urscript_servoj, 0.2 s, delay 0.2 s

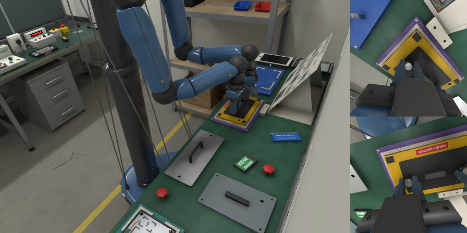R joints -36 4 96 0 -101 -121, 391 11 855, 0 0 -100, 38 93 0, 20. L joints -13 1 100 0 -102 27, 435 136 856, 0 0 -100, 25 -97 0, 20. Torso joints 750. Base. Camera 400 -912 1537, -24 75 -61, 97 24 -9
servoj([-0.6324, 0.0783, 1.6825, -0.0023, -1.7594, -2.1202]) # right
rq_move(200) # right
servoj([-0.2225, 0.0221, 1.7503, -0.0013, -1.7719, 0.4755]) # left
rq_move(200) # left
set_torso([0.750])
set_base([0.000, 0.000, 0.0000])

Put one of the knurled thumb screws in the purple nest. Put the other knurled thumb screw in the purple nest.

servoj([-0.6333, 0.0797, 1.6922, -0.0023, -1.7708, -2.1176]) # right
rq_move(228) # right
servoj([-0.2225, 0.0235, 1.7565, -0.0013, -1.7805, 0.4737]) # left
rq_move(227) # left
set_base([0.000, 0.000, 0.0002])
